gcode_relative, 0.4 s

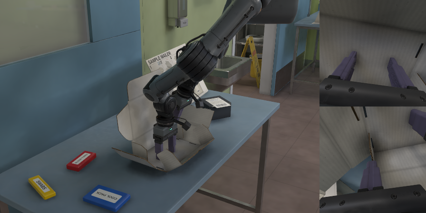R 331 35 944, 30 -18 -94, 51 86 0, 0. L 360 189 865, 0 0 -100, 53 85 0, 70. Base. Camera 252 1482 1574, 9 -92 -37, -100 -9 -2

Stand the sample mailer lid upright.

T1 G91 G1 X-4.6 Y3.5 Z-2.9 A0.0 B0.0 C0.0 S0.1
T2 G91 G1 X0.0 Y0.0 Z0.0 A0.0 B0.0 C0.0 S70.4
